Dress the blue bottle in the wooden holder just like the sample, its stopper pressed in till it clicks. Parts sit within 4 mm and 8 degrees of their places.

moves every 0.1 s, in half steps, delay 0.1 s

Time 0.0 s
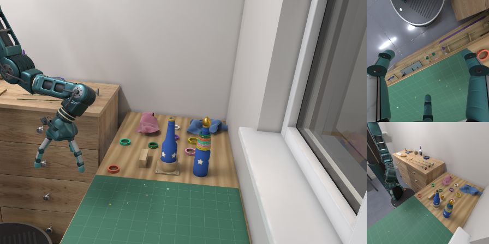C524 R409656494500600500588500547148t500416653i573542653m427542653e364588524

hold
R510496507499494497500t500506500i495497500m505497500
R527490518501484496500t500512500i490494500m510494500
R541486529500474493500t500511500i490494500m510494500
R550482537499466490500t500509500i491495500m509495500
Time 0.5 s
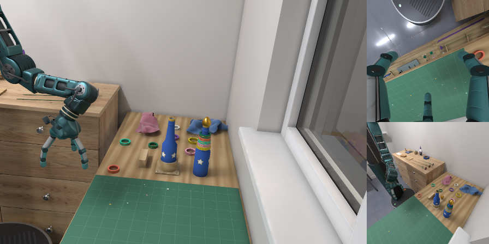C524 R415654497503600500582497556130t500427653i563537653m437537653e365588526

R552480544500464488500t500506500i491495500m509495500
R552478544500464488500t500505500i491495500m509495500
R550476545499464490500t500505500i491495500m509495500
R547476548499464490500t500507500i491495500m509495500
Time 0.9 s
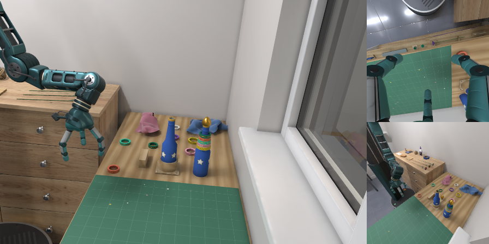C524 R427649508511599502561491579106t500435653i552530653m448530653e366588531

R545476551499464490500t500508500i490494500m510494500
R543474555499464490500t500508500i490494500m510494500
R540474555498464492500t500508500i496498500m504498500
R540472555497464491500t500508500i496498500m504498500
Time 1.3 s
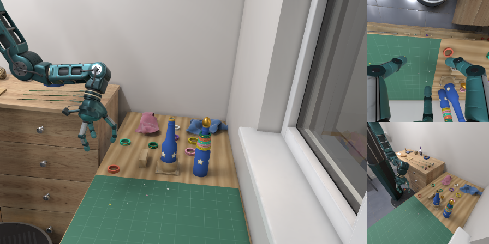C524 R436644519516599505539489591086t500444653i542524653m458524653e367587536

R536472557497464491500t500508500
R534472558497464491500t500499499i497498499m503498499
R532470561497464491500t500507498i487493497m513493497
R529468562497466491500t500503500i499500500m501500500
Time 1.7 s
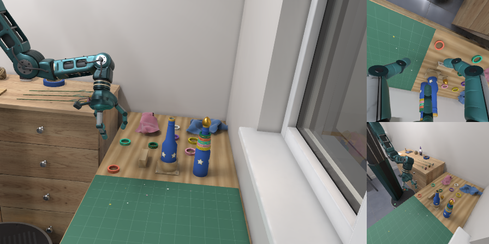C524 R444638532521597507512490599074t500450652i537522652m463522652e368587541

R526470562494466491500t500507500i495497500m505497500
R525470564494464491500t500500501i506503501m494503501
R521468566494464491500
R518466567495464489500
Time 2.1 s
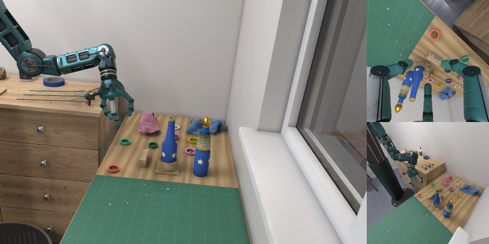C524 R449631546525596509485495599072t500454653i538522652m462522652e368586546

R517466566495464489500
R514466566492466490500
R512464570492466490500
R509462570492466490500
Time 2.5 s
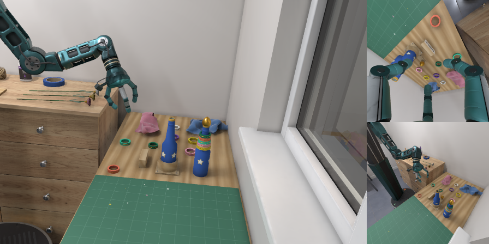C524 R452623561530595511459502591076t500454653i540523652m460523652e367586552

R507462569490466489500
R504462570492466487500
R500466562493470488500
R499470549494476491500
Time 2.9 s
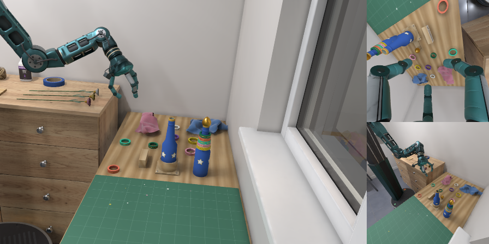C524 R453615576535593512439513578076t500454653i540523652m460523652e366586557

R498480532494484494500
R500490514
hold
R502500501
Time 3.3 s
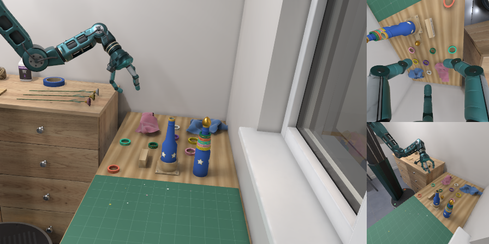C524 R453612580537592513434516573076t500454653i540523652m460523652e365586558

hold
hold
hold
B498500495
B491500483
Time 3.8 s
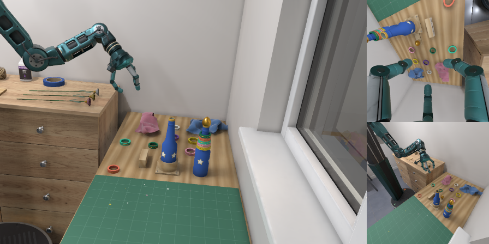C524 R453612580537592512434516574076t500454653i540523652m460523652e365586558

B482501467
R496496492 B475501452
B469502441
B465502434
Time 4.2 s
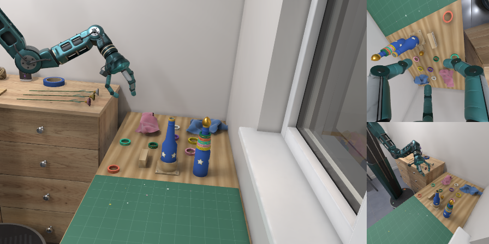C524 R449612550538592506447516583076t500454653i540523652m460523652e359586546

B464502433
B466502435
B470502441
R503502502 B475501452
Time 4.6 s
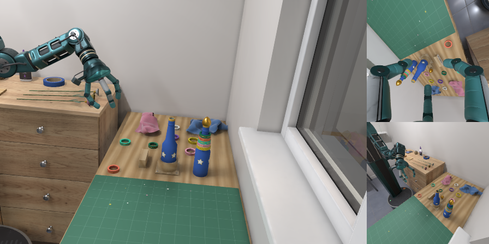C524 R438612520539592500462516591076t500454653i540523652m460523652e348586529

B482501467
R503502502 B490500483
R504502505 B502500491
B517500483
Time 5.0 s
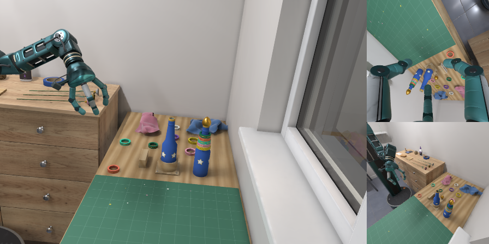C524 R432612509539592498468516593076t500454653i540523652m460523652e344586524

B533499465
R511508498 B545498449
R512508493 B553497440
B555497438
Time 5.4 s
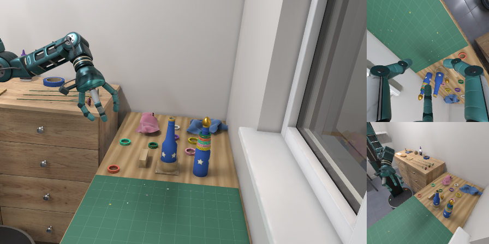C524 R448612489538592492481516597076t500454653i540523652m460523652e362586516

B552497442
B544498452
B531499466
R492494504 B516500483
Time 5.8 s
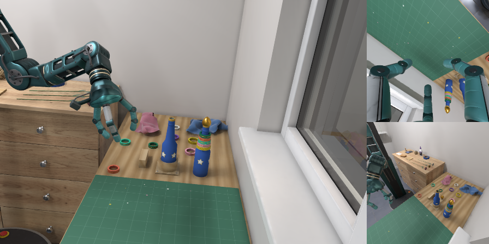C524 R462613463536592487496516599076t500454653i540523652m460523652e379586504

R493494507 B505500499
B503500514
B507500526
R503502502500498500500 B512500536
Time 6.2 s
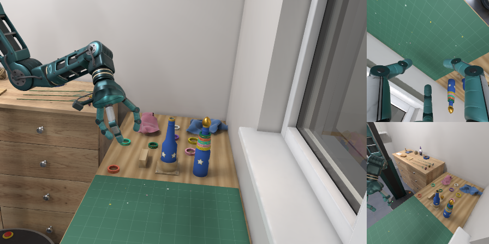C524 R465611470537592488492516598076t500454653i540523652m460523652e382586505

B516500546
B519501555
R503502502 B521501563
B523501569
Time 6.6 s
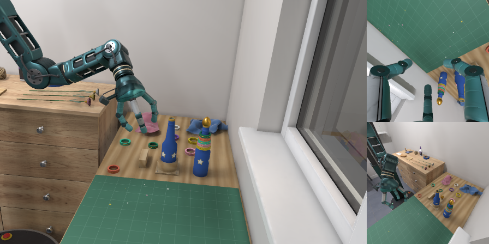C524 R480613492538592494476516596076t500454653i540523652m460523652e391586515

B525502573
R499498502 B526502577
B527502578
B527502577
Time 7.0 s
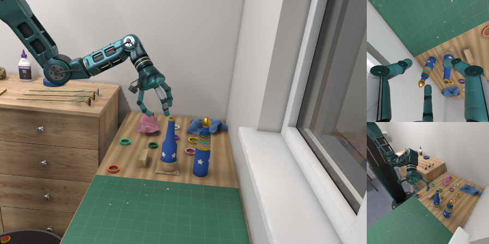C524 R492612529539592503455516588076t500454653i540523652m460523652e401586531

B526502576
B524502572
B523502566
B521501559
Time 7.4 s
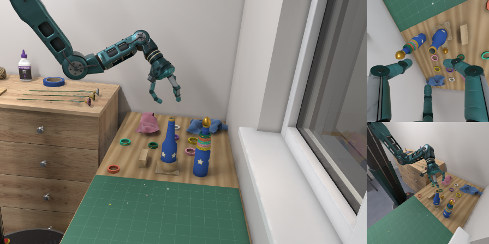C524 R496612566537592511437516576076t500454653i540523652m460523652e407586548

B518501551
B514501543
R499500497 B511501532
R498498496 B507501520
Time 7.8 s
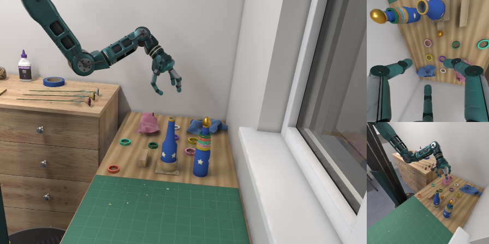C524 R495612589535592516427516567076t500454653i540523652m460523652e409586559

R498498496 B503500509
R501498496
hold
hold
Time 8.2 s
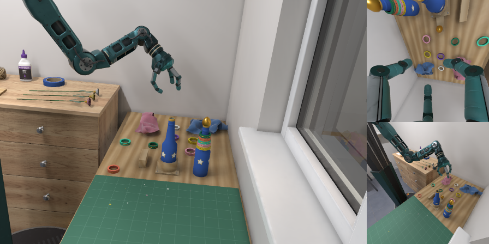C524 R494612591535592517426516566076t500454653i540523652m460523652e409586560

hold
hold
R499500502
hold
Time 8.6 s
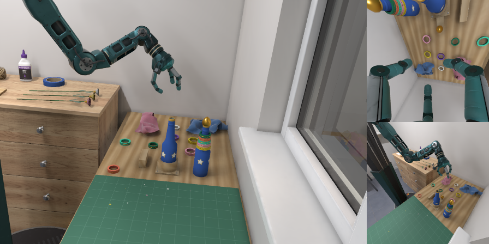C524 R494612591535592517426516566076t500454653i540523652m460523652e409586560

hold
hold
R517480514495490497500t500499500i502501500m498501500
R535462530491478496500t500497500i503502500m497502500
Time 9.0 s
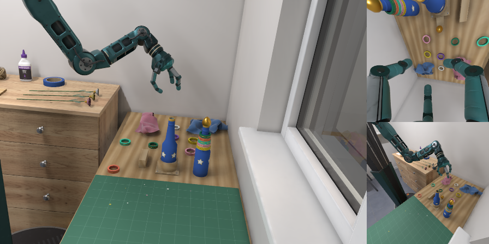C524 R496611592535592517425518563076t500453653i540523652m460523652e410585561

R543450540487472494500t500497500
R546446542486470493500
R549444542486468493500
R549444542487468494500
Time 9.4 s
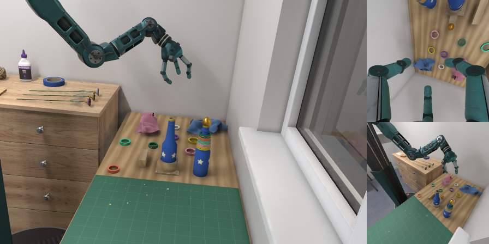C524 R506599601536592515413527542082t500451653i542525652m457525652e419577567

R547444541488468492500
R549444542487468491500
R549444542486468493500
R548444543486470493500
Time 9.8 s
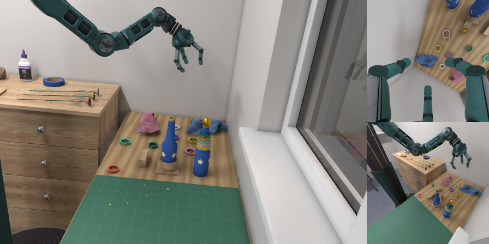C524 R518586611537592513407535514082t500451653i543525652m457525652e428565573

R547444541487470494500
R546444542487468494500
R549442542486468493500
R547444541486470493500
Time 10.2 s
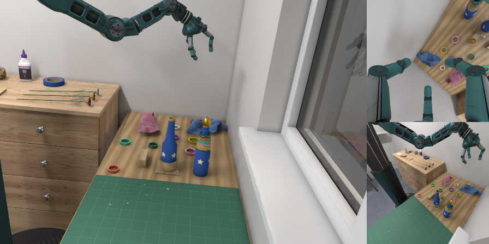C524 R527575620538592512408539491082t500451653i543525652m457525652e436549578

R542450537490474493500
R535460530492478495500
R520478518495486497500
R507492507498494499500
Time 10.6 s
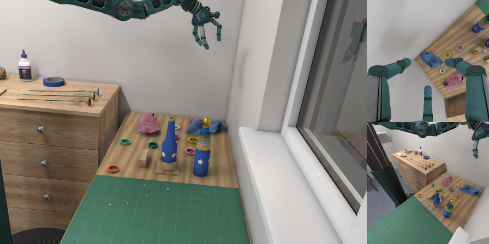C524 R534566626539591511412540474082t500451653i543525652m457525652e441533580

hold
R500498500
hold
hold
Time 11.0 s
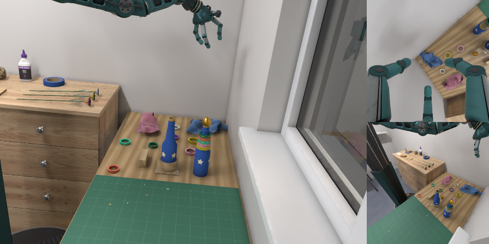C524 R534566626539591512413540473082t500451653i543525652m457525652e442532580

hold
R500506500
R500512500e500514500
R500520500e500524500
R500524500e500528500
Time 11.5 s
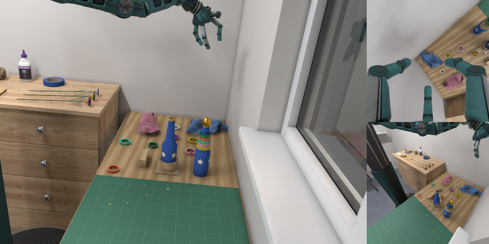C524 R534569626539591512413540473082t500451653i543525652m457525652e442535580

R500528500e500530500
R500538500e500538500
R500544500e500544500
R500548500e500548500
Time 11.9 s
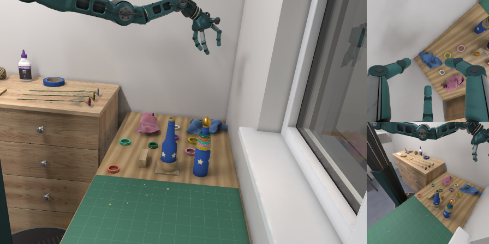C524 R534576626539591512413540473082t500451653i543525652m457525652e442543580

R500552500e498550499
R500554500e498548499
R500546500e500544500
R500542500e500544500
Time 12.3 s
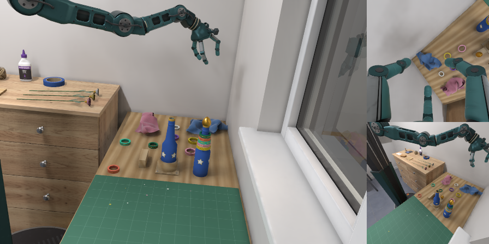C524 R534587626539591512413540473082t500451653i543525652m457525652e441553580

R500544500e500546500
R500546500e500546500
R500544500e500544500
R500542500e500544500
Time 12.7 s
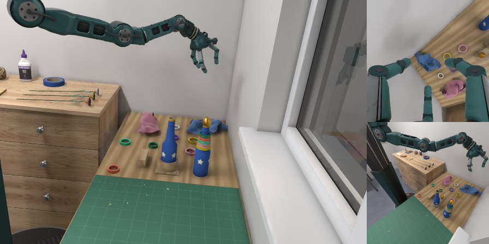C524 R534597626539591512413540473082t500451653i543525652m457525652e441563580

R500542500e500544500
R500546500e500546500
R500546500e500546500
R500546500e500546500
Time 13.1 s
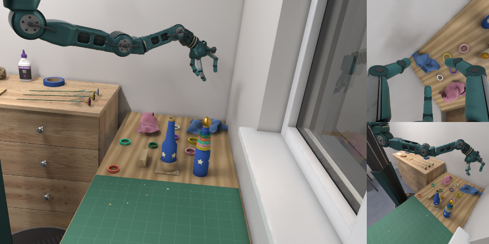C524 R535607626539591512413540473082t500451653i543525652m457525652e441573580

R500546500e500546500
R500544500e500544500
R500544500e500544500
R500544500e500544500
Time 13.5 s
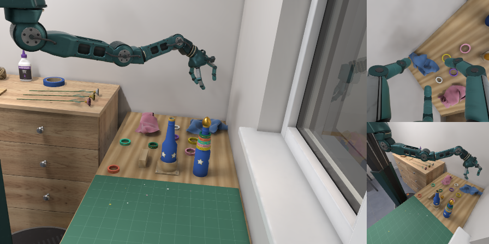C524 R535617626539591512413540473082t500451653i543525652m457525652e441583580

R500542500e500544500
R500542500e500544500
R500544500e500546500
R500546500e500546500
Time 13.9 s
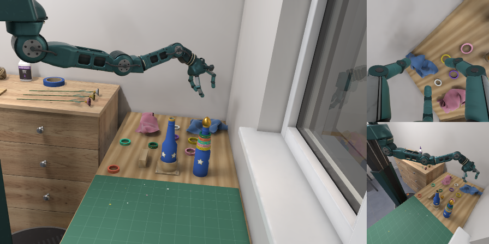C524 R535626626539591512413540473082t500451653i543525652m457525652e441593580

R500546500e500546500
R500544500e500546500
R500546500e500546500
R500544500e500546500
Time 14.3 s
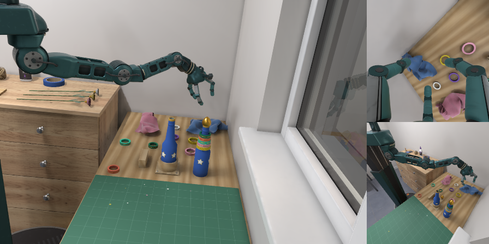C524 R535636626539591512413541473082t500451653i543525652m457525652e441603580

R500546500e500546500
R500546500e500546500
R500544500e500546500
R500544500e500546500
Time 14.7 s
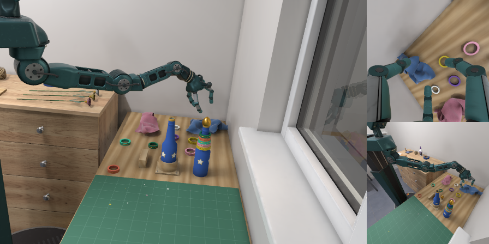C524 R535647626539591512413540473082t500451653i543525652m457525652e441613580

R500544500e500546500
R500546500e500546500
R500544500e500546500
R500542500e500544500
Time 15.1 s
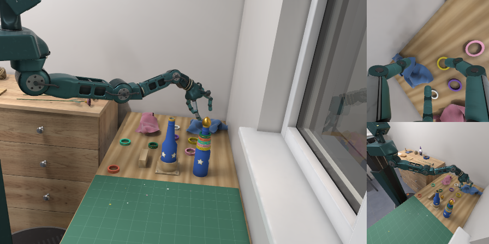C524 R535656626539591512413541473082t500451653i543525652m457525652e441623580

R500538500e500542500
R500532500e500538500
R500524500e500528500
R500516500e500516500
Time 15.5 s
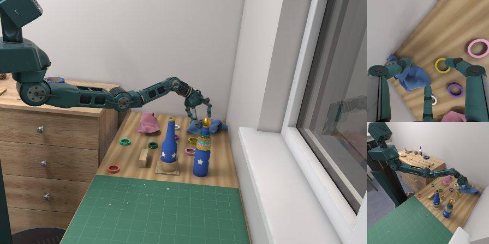C524 R535664626539591512413541473082t500451653i543525652m457525652e442631580

R498512499e500512500
hold
hold
hold
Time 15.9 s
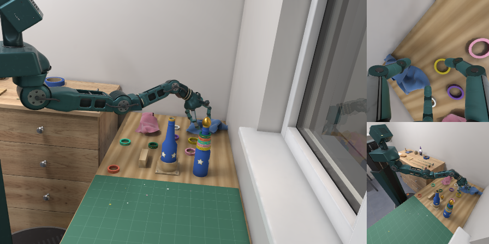C524 R534666626539591512413540473082t500451653i543525652m457525652e442632580

R500506500
R500518500e500518500
R500534500e500536500
R500544500e500544500
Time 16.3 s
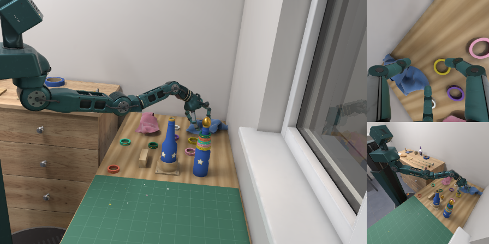C524 R534671626539591512413540473082t500451653i543525652m457525652e441636580

R502544501e500542500
R500540500e500542500
R500528500e500532500
hold
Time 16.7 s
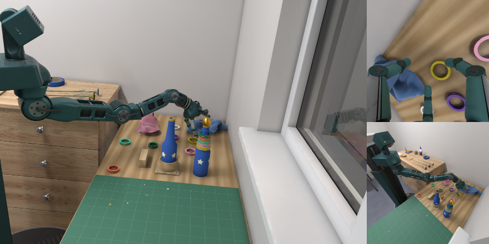C524 R535679626539591512413540473082t500451653i543525652m457525652e442645580

hold
hold
hold
hold
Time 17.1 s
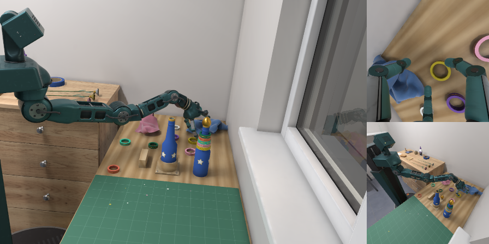C524 R535679626539591512413540473082t500451653i543525652m457525652e442645580

R496526499
R493550500
R494550501
R499532502
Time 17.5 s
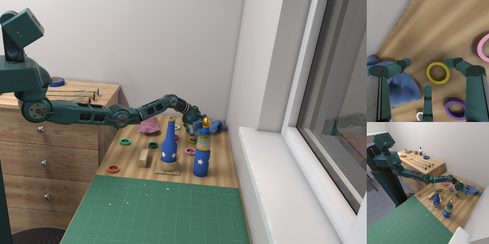C524 R534686626539591511413540473082t500451653i543525652m457525652e440649580

R500518500
R500508500
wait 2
R500504500t500506500i495497500m505497500
Rt500511500i490494500m510494500
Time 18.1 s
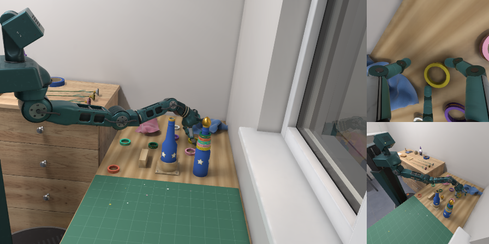C524 R534689626539591512413541473080t500452653i542524652m458524652e440650580

Rt500512500i490494500m510494500
Rt500503499i496498499m504498499
Rt500505498i492496498m507496498
R500498500t500507498i488493497m512493497
